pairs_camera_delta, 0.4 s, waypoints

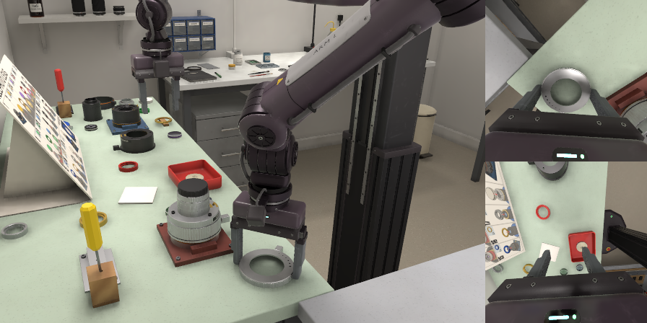R -193 -129 1012, -1 92 40, 92 -15 37, 62. L 42 175 740, -1 92 40, -93 -15 33, 96. Base. Camera 471, 1 -92 -40

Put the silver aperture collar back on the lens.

R: position x=+0 y=+0 z=+0 rotation rx=-0.1 ry=+0.0 rz=+0.0 | L: position x=-8 y=-113 z=-43 rotation rx=-0.1 ry=+0.0 rz=+0.1 grip=-16 | base forward=+0 left=+0 turn_left=+0.0
